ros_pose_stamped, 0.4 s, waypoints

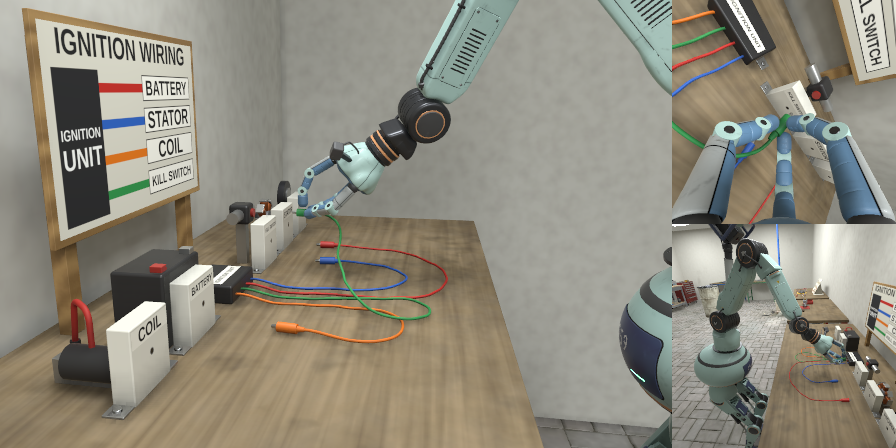R 571 -140 117, 77 1 -64, 33 -86 38, 12, tips 0 -15 146, 11 6 145, -13 8 146. Base. Camera 363 813 317, 16 -96 -23, -99 -17 0
pose: {position: {x: 0.5712, y: -0.1398, z: 0.1166}, orientation: {x: 0.873, y: 0.241, z: 0.410, w: 0.107}}
gripper: {position: 0.0124}
thumb: {thumb_x: 0.0000, thumb_y: -0.0152, thumb_z: 0.1460}
index: {index_x: 0.0112, index_y: 0.0057, index_z: 0.1449}
middle: {middle_x: -0.0128, middle_y: 0.0076, middle_z: 0.1461}
base: {forward: 0.0000, left: 0.0000, turn_left: 0.000}

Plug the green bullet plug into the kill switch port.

pose: {position: {x: 0.5963, y: -0.1680, z: 0.1126}, orientation: {x: 0.874, y: 0.236, z: 0.411, w: 0.110}}
gripper: {position: 0.0085}
thumb: {thumb_x: 0.0000, thumb_y: -0.0131, thumb_z: 0.1448}
index: {index_x: 0.0111, index_y: 0.0055, index_z: 0.1449}
middle: {middle_x: -0.0110, middle_y: 0.0050, middle_z: 0.1451}
base: {forward: -0.0007, left: 0.0005, turn_left: 0.000}
